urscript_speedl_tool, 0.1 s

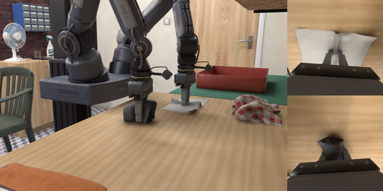R -7 262 837, 0 100 1, -31 1 -95, 37. L 170 268 1047, 0 100 0, -48 0 -88, 21. Base. Camera 281, 0 22 97, 100 0 0

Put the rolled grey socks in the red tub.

speedl(in_tool([-0.001, 0.000, -0.006, 0.00, 0.00, 0.00]), a=5) # right
rq_move(191) # right
speedl(in_tool([-0.002, -0.005, -0.025, 0.00, 0.01, 0.03]), a=5) # left
rq_move(219) # left
set_base([0.000, 0.000, 0.00])
